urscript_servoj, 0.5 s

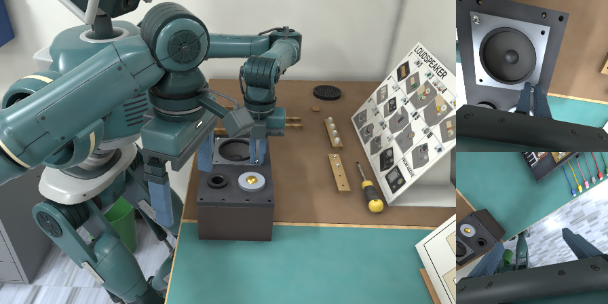R joints 126 62 -92 102 -65 115 -134, 382 -313 309, 0 0 -100, 0 -100 0, 110. L joints 90 22 -80 110 -87 100 -165, 374 33 130, 0 0 -100, 96 29 0, 8. Torso joints 311. Base. Camera 591 -676 656, -31 76 -57, 93 38 0
servoj([2.2034, 1.0799, -1.5979, 1.7856, -1.1345, 2.0113, -2.3396]) # right
rq_move(0) # right
servoj([1.5680, 0.3858, -1.3945, 1.9213, -1.5128, 1.7380, -2.8768]) # left
rq_move(237) # left
set_torso([0.311])
set_base([0.000, 0.000, 0.0000])

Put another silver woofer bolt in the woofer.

servoj([2.2029, 1.0797, -1.5972, 1.7854, -1.1343, 2.0121, -2.3392]) # right
servoj([1.5850, 0.3844, -1.3818, 1.9144, -1.4968, 1.7508, -2.8668]) # left
rq_move(202) # left
